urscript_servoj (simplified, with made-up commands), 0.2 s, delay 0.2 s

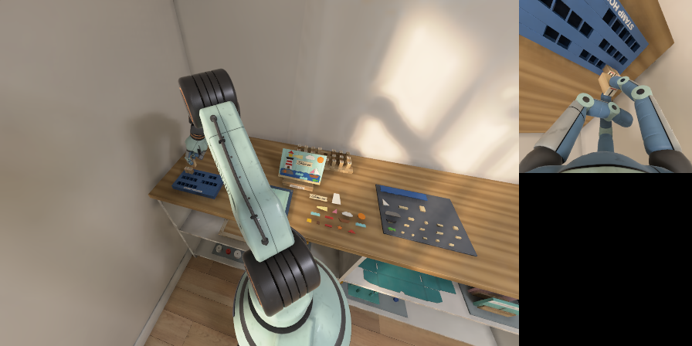R joints 47 44 82 29 43 -76, 478 -425 124, 33 4 -94, 93 15 33, 26, tips 0 28 102, 15 7 151, -15 10 151. Torso joints 314. Base. Head -73 46. Camera -8 132 728, 20 -67 -72, -96 -28 0
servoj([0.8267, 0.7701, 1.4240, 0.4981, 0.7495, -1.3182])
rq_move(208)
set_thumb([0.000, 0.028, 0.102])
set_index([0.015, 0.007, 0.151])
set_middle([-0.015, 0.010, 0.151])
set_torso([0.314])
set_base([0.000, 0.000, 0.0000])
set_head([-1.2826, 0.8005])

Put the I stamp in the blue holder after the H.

servoj([0.8186, 0.7874, 1.3913, 0.5036, 0.7639, -1.3285])
rq_move(235)
set_index([0.011, 0.007, 0.149])
set_middle([-0.010, 0.009, 0.149])
set_base([0.000, 0.000, -0.0001])
set_head([-1.2813, 0.7997])
